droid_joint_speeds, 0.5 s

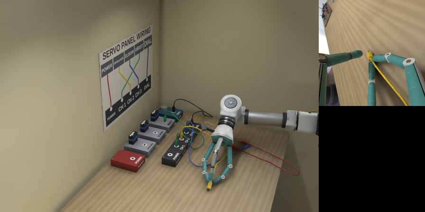R joints -20 67 30 99 -55 83 -89, 438 -341 779, 13 81 -57, -8 -57 -82, 18, tips 0 -30 200, 8 4 199, -7 4 199. Torso joints 168. Base. Camera 394 702 1587, 19 -87 -46, -98 -22 1

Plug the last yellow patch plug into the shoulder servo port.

[0.00, 0.00, 0.00, 0.00, 0.00, 0.00, 0.00, 0.95, 0.000, 0.029, -0.002, 0.000, 0.000, 0.000, 0.000, 0.000, 0.000, 0.000, 0.000, 0.000, 0.000]
